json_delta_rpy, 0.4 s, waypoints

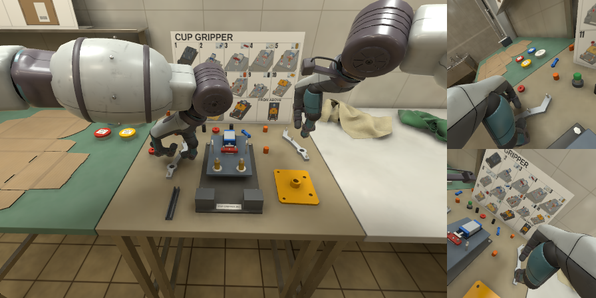R 743 -193 114, 0 0 -100, 100 9 0, 10, tips 21 37 153, 23 80 155, 9 55 93. L 726 148 16, 5 -1 -100, -15 -99 0, 13, tips 24 -34 133, 26 -82 135, 9 -54 93. Base. Camera 266 2 392, 80 2 -60, 2 -100 0

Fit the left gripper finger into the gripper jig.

{"right": {"position": {"x": -0.1, "y": -0.1, "z": -0.1}, "rotation": {"roll": 0.1, "pitch": 0.0, "yaw": 0.5}, "thumb": {"thumb_x": 0.1, "thumb_y": -0.2, "thumb_z": 0.0}, "index": {"index_x": -0.2, "index_y": -0.1, "index_z": -0.1}, "middle": {"middle_x": -0.8, "middle_y": -0.3, "middle_z": 0.0}}, "left": {"position": {"x": 2.4, "y": -0.4, "z": -17.8}, "rotation": {"roll": 0.0, "pitch": -0.1, "yaw": -0.9}, "thumb": {"thumb_x": -0.2, "thumb_y": 0.1, "thumb_z": 0.0}, "index": {"index_x": -0.3, "index_y": -0.7, "index_z": 0.4}, "middle": {"middle_x": 0.0, "middle_y": 0.0, "middle_z": 0.1}}, "base": {"forward": 0.3, "left": -0.3, "turn_left": 0.0}}
